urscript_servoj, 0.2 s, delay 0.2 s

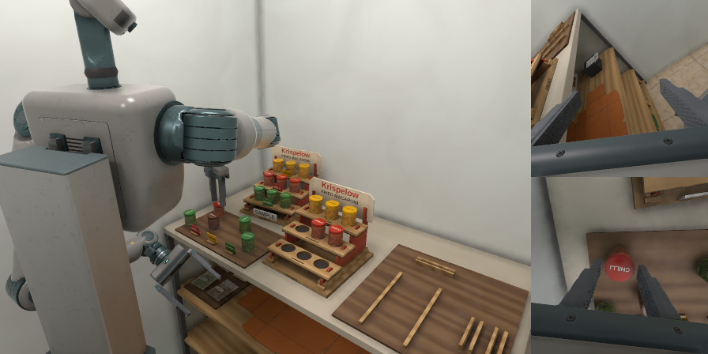R joints 77 -3 -104 61 -95 72 96, 644 95 963, 0 0 -100, -50 -87 0, 58. L joints -24 2 -16 112 -121 84 -123, 209 -78 869, -15 -89 -44, -78 38 -50, 128. Torso joints 915. Base. Camera -537 -611 1629, 85 35 -38, 37 -93 -2
servoj([1.3492, -0.0516, -1.8179, 1.0652, -1.6535, 1.2580, 1.6757]) # right
rq_move(140) # right
servoj([-0.4213, 0.0316, -0.2842, 1.9551, -2.1132, 1.4612, -2.1450]) # left
rq_move(0) # left
set_torso([0.915])
set_base([0.000, 0.000, 0.0000])

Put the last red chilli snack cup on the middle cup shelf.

servoj([1.3293, -0.0591, -1.8252, 1.0422, -1.6643, 1.2419, 1.6659]) # right
set_base([0.000, 0.000, -0.0001])
